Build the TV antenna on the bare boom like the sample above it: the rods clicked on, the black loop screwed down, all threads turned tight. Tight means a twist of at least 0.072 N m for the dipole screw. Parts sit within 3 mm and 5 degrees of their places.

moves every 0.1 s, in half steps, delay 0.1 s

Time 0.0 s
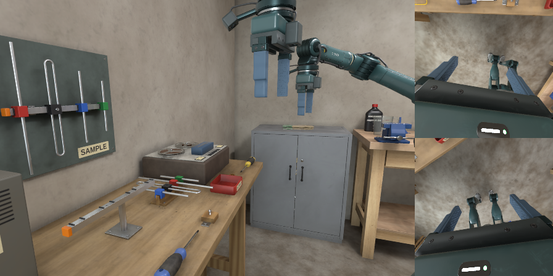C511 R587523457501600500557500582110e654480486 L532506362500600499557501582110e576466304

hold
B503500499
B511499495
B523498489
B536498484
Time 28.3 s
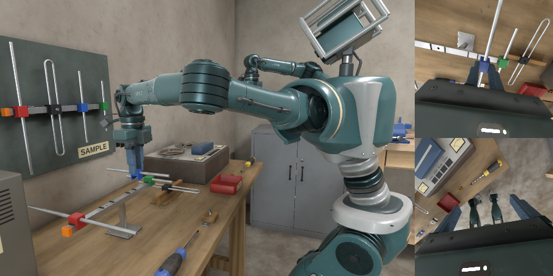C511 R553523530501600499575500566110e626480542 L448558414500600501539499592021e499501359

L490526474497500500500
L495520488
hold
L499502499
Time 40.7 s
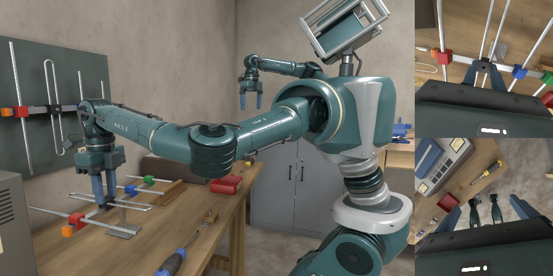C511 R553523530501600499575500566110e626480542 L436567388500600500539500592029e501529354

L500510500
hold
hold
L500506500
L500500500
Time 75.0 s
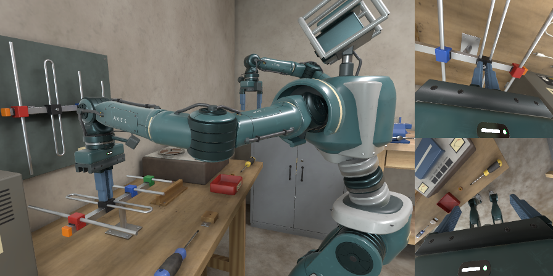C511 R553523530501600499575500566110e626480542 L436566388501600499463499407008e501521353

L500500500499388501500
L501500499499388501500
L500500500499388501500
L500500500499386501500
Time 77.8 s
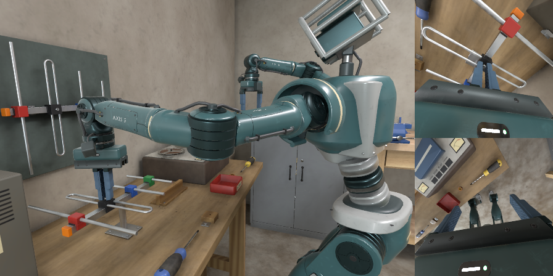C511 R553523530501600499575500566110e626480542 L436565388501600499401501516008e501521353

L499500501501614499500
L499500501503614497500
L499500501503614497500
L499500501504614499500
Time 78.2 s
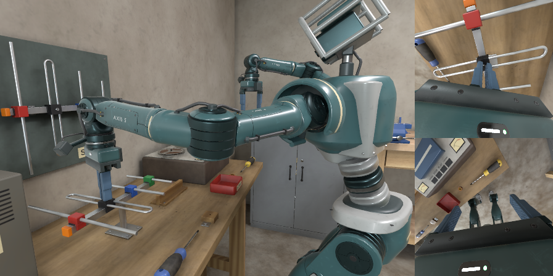C511 R553523530501600499575500566110e626480542 L436565388501600499442502581008e501521353

L499500501503614500500
L499500501503616500500
L499500501503616500500
L499500501503614497500
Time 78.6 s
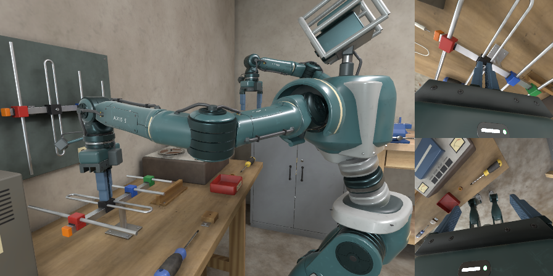C511 R553523530501600499575500566110e626480542 L436565388501600499518501598008e501521353

L499500501503614497500
L499500501503614497500
L499500501503614500500e500496497
L499500501503614500500
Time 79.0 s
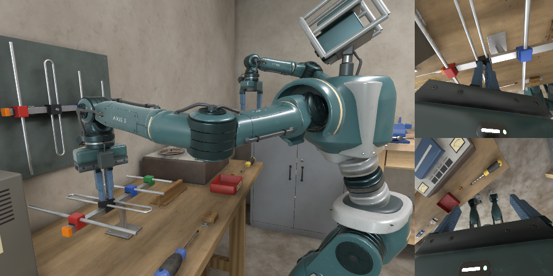C511 R553523530501600499575500566110e626480542 L436566388501600499584500555008e501521353

L499500501503614500500
L499500501503612497500
L499500501503612497500
L499500501501612499500
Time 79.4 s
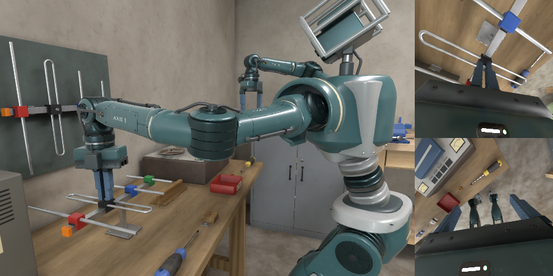C511 R553523530501600500575500566110e626480542 L436566388501600499597499477008e501521353

L499500501503614500500
L499500501503614500500
L499500501501612499500
L499500501501612499500
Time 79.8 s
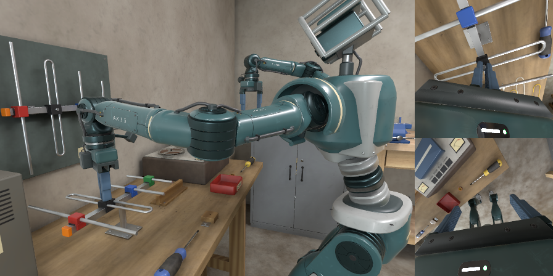C511 R553523530501600499575500566110e626480542 L436566388501600499551499414008e501521353

L499500501503612497500
L499500501504606499500
L499500501503568500500
hold
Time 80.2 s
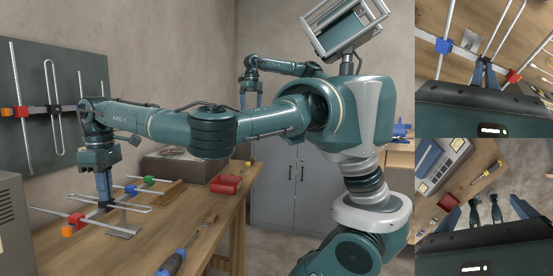C511 R553523530501600499575500566110e626480542 L436566388501600499476499403008e501521353

L499500501500504500500
hold
hold
L499500501501454501510
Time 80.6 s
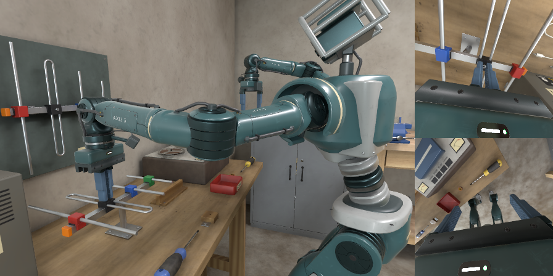C511 R553523530501600499575500566110e626480542 L436566388501600499464499407008e501521353

L499500501500410503507
L500500500499388501500
L501500499497388500500
L501500499499388501500
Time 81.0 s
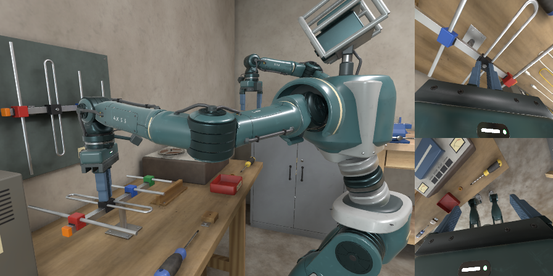C511 R553523530501600499575500566110e626480542 L436565388500600499513499401015e501522353

L500500500499386501500
L500500500499386501500
L500500500497388500500
L500500500499388501500
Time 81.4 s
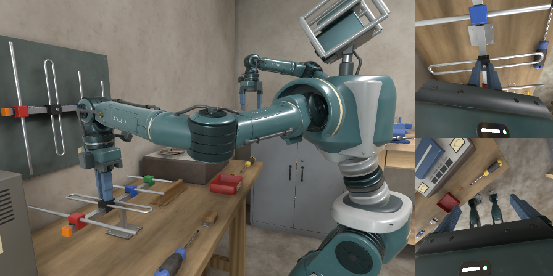C511 R553523530501600499575500566110e626480542 L436565388501600499581499441015e501522353

L500500500499388501500e499492499
L500500500499388501500
L500500500497388500500
L500500500499386501500
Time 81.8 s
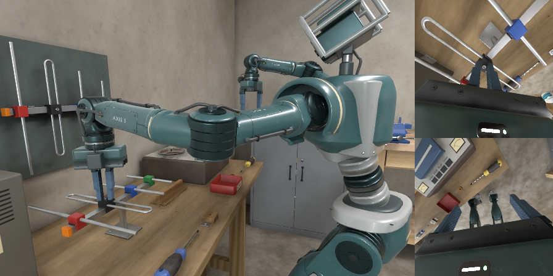C511 R553523530501600499575500566110e626480542 L436566388501600499599499516015e501521353

L500500500499386501500
L500502500499388501500
L500500500499388501500
L500498500499388501500
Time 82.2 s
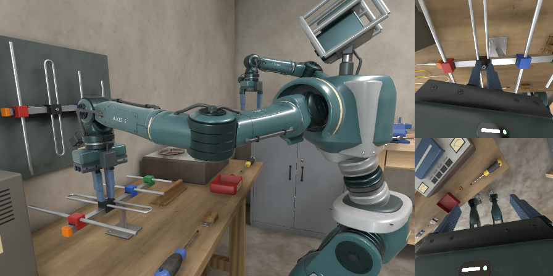C511 R553523530501600499575500566110e626480542 L436566388501600499556500583015e501522353

L500500500499388501500
L500500500497386500500
L500502500497386500500
L500500500499388501500
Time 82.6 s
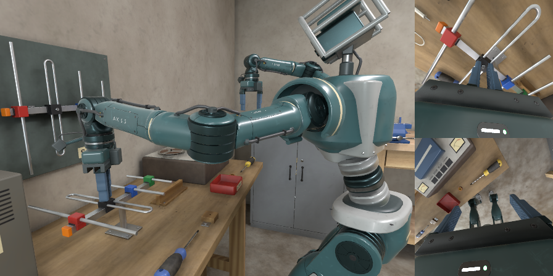C511 R553523530501600499575500566110e626480542 L436566388501600499480501598015e501522353

L500500500499388501500
L500500500499388501500e503498497
L500500500497388503500
L501500501497388503500
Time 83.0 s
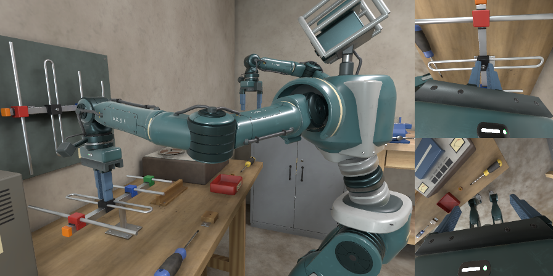C511 R553523530501600499575500566110e626480542 L436566388501600499416501554015e501522353

L500500500499402501485
L500500500500476500500
L500500500501558499500
L499500501501602499500
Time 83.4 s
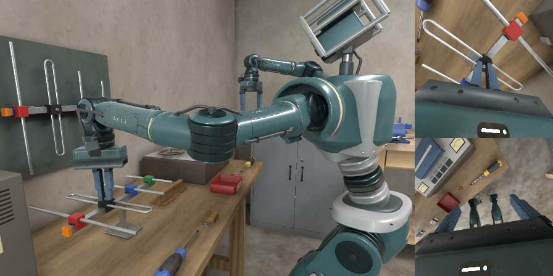C511 R553523530501600499575500566110e626480542 L436566388501600499400501500009e501522353

L497500500501612499500
L497500500503614500500
L497500500504614499500
L497500500501614499500
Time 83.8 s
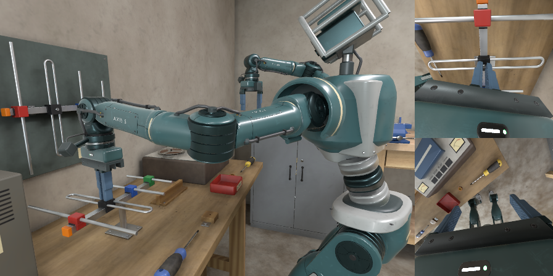C511 R554523530501600499575500566110e626480542 L436566388501600499427501569008e501522353

L497500500501612499500e501494499
L497500500503612500500
L499500501503614500500
L499500501503614500500
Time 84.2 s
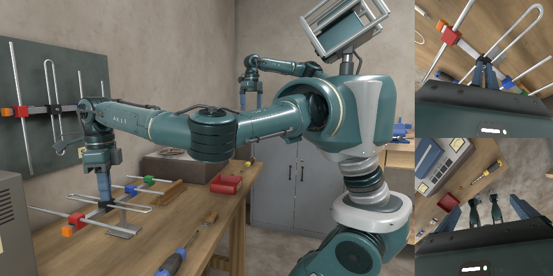C511 R554523530501600499575500566110e626480542 L436566388501600499498501600008e501522353

L499500501501614499500
L499500501501614499500
L499500501503614497500e499488499
L499500501504612499500
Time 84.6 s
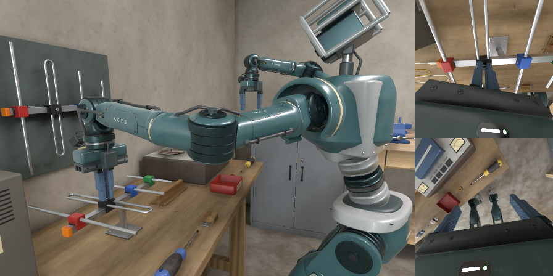C511 R553523530501600499575500566110e626480542 L436566388501600498571501570008e501522353

L499500501504612499500
L499500501501612499500
L499500501501614499500
L499500501501614499500
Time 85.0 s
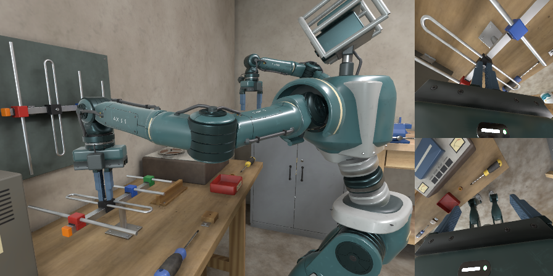C511 R553523530501600499575500566110e626480542 L436566388501600499600499498008e501522353

L499500501503612497500
L499500501503612497500
L499500501503612500500
L499500501503612500500
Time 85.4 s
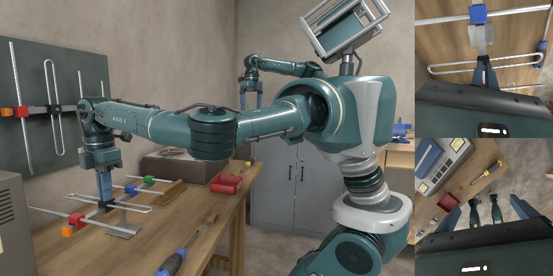C511 R553523530501600499575500566110e626480542 L436566388501600499568498426008e501521353

L499500501503612500500
L499500501501614499500
L499500501501606499500
L499500501501568499500
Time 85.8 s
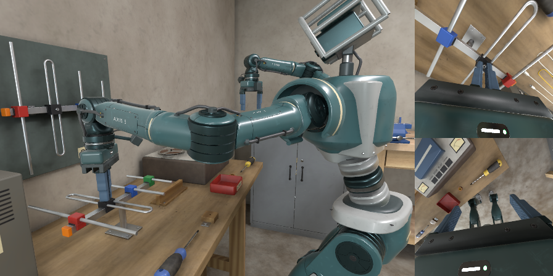C511 R553523530501600499575500566110e626480542 L436566388501600499494499400008e501522353

hold
hold
hold
L499500501501456501510e500494497
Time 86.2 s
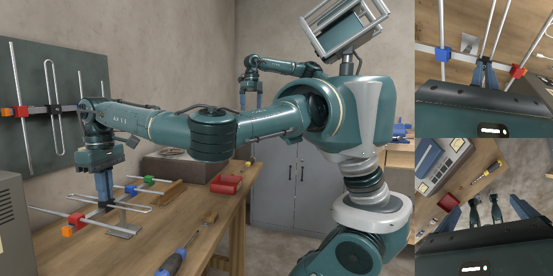C511 R553523530501600499575500566110e626480542 L436566388501600498465499407008e501522353

L499500501500412503507
L499500501499388501500
L500500500499386501500
L501500499499388501500
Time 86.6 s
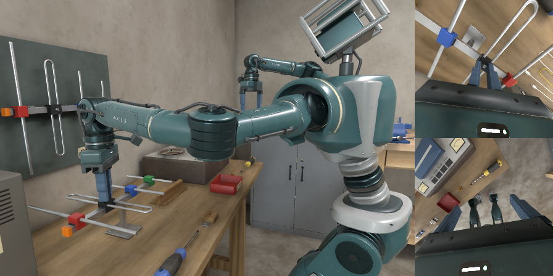C511 R553523530501600499575500566110e626480542 L436566388501600499513499401015e501521353

L501500499499388501500
L500500500499386501500
L500500500499388501500
L500500500499388501500
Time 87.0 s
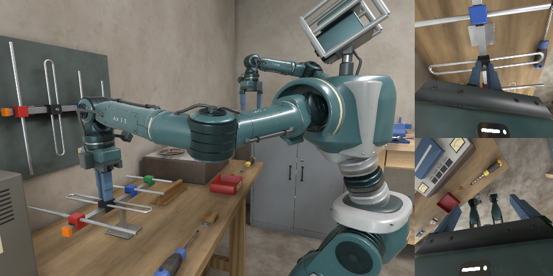C511 R553523530501600499575500566110e626480542 L436566388501600499581499441015e501522353

L500500500499388501500
L500500500497386500500
L500500500497386500500
L500500500499388501500
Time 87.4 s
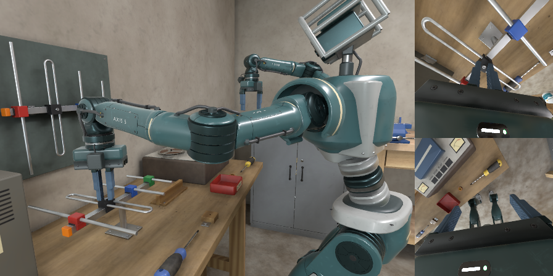C511 R553523530501600499575500566110e626480542 L436566388501600499599499517015e501522353

L500500500499388501500
L500500500499388501500e503498497
L500500500499388501500
L500500500499388501500
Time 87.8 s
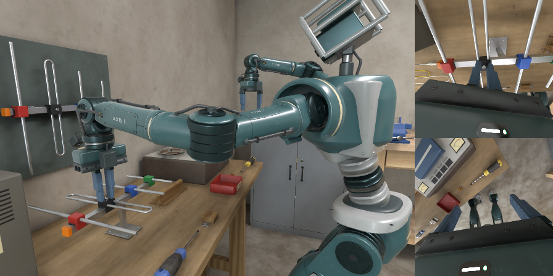C511 R553523530501600499575500566110e626480542 L436566388501600499556500583015e501522353

L500500500499388501500
L500500500499388501500
L500500500499388501500
L500500500499388501500
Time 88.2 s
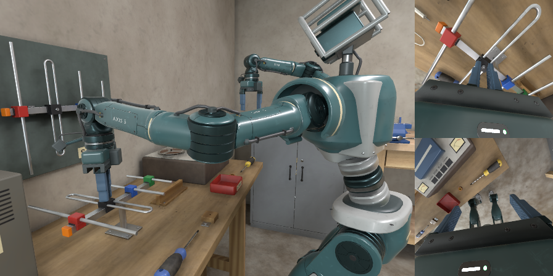C511 R553523530501600499575500566110e626480542 L436566388501600499480501598015e501522353

L500500500499386501500e499492499
L500500500497386500500
L500500500497388500500
L500500500497388503500
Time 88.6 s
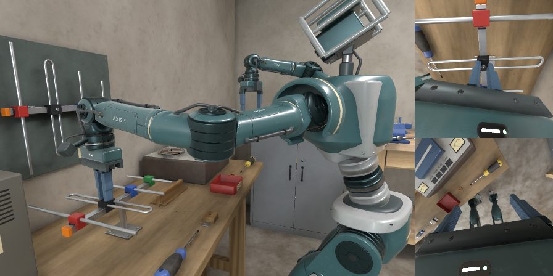C511 R553523530501600499575500566110e626480542 L436566388501600499416502554015e501521353

L500500500499402501485
L500500500500476500500
L500498500501558501500
L499498501503604500500
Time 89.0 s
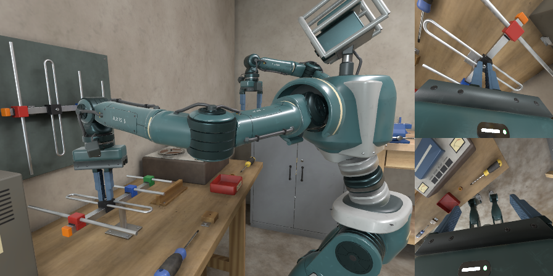C511 R553523530501600499575500566110e626480542 L436566388502600499400502500008e501521353

L499498501501612499500
L499498501501612499500
L499498501503614500500
L499498501504614499500
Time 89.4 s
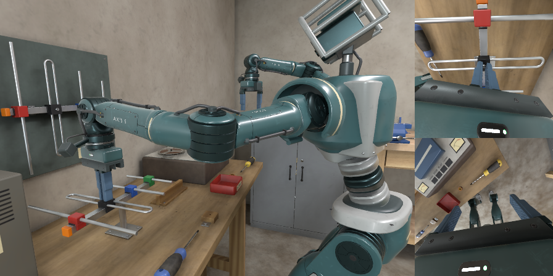C511 R553523530501600499575500566110e626480542 L436566388501600499427502569008e501522353

L499498501501614499500
L499498501501612499500
L499498501501612499500
L499498501504612499500
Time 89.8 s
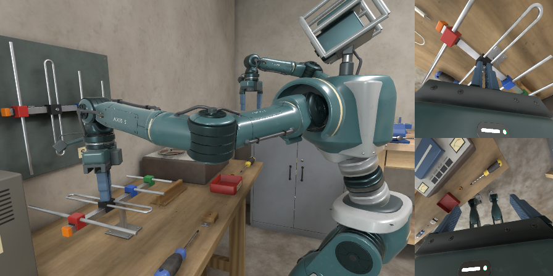C511 R553523530501600499575500566110e626480542 L436566388501600499499501600008e501522353

L499498501504614499500e500492497
L499498501503614500500
L499498501501612499500
L499498501501612499500
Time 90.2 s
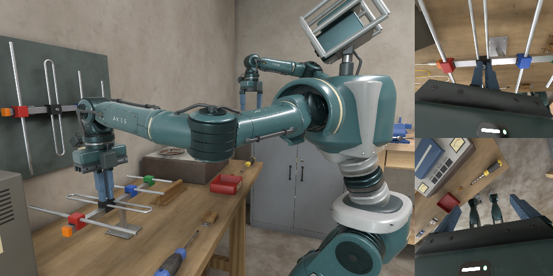C511 R553523530501600499575500566110e626480542 L436566388501600499572500570008e501521353

L499498501501614499500
L499498501503614500500
L499498501504612499500
L499498501503612497500
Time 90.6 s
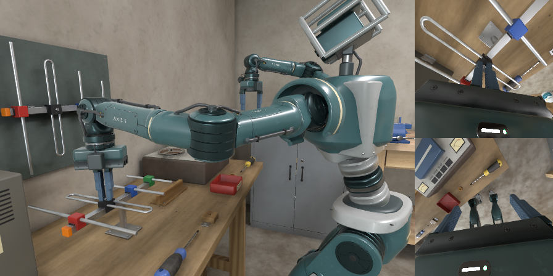C511 R553523530501600499575500566110e626480542 L436566388501600498600499497008e501522353

L499498501501612499500
L499498501501612499500
L499498501503612500500
L499498501504612499500
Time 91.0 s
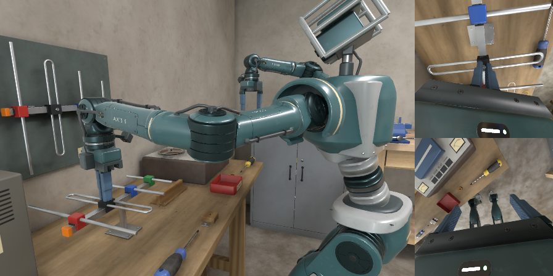C511 R553523530501600499575500566110e626480542 L436566388501600499567498426008e501522353

L499498501503612497500
L499498501501612499500
L499498501503606500500
L499498501503570500500
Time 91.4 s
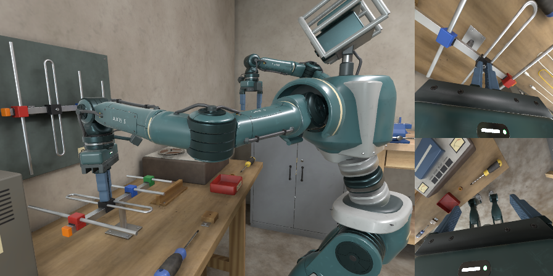C511 R553523530501600499575500566110e626480542 L436566388501600499494499400008e501522353

hold
hold
hold
L499498501499456501510
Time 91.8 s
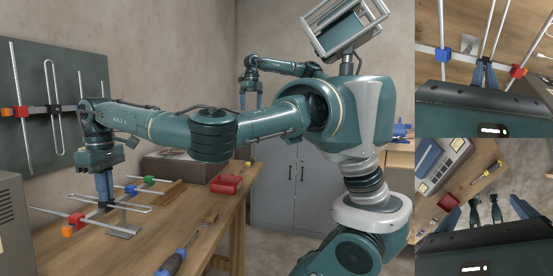C511 R553523530501600499575500566110e626480542 L436566388501600499464500407008e501522353

L499498501499410501507e501494499
L500500500499388501500
L500502500499386501500
L500502500499386501500
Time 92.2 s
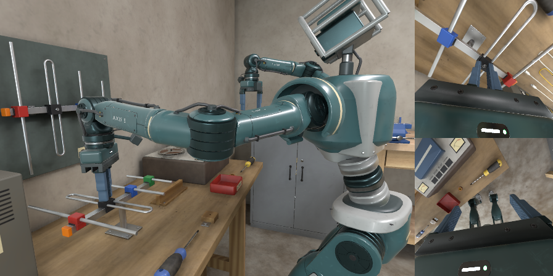C511 R553523530501600499575500566110e626480542 L436565388501600499513499401015e501521353

L500500500499388501500
L501500499499388501500
L501500499499388501500
L500500500497386500500e501494499
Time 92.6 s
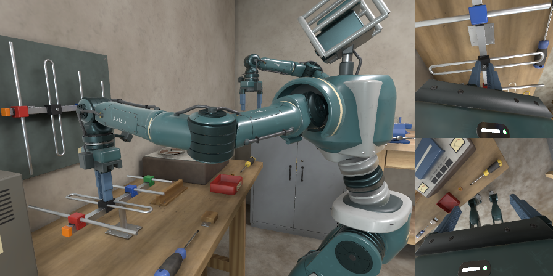C511 R553523530501600499575500566110e626480542 L436566388501600500580499440015e501522353

L500500500497386500500
L500500500499388501500
L500500500499388501500
L500500500499388501500
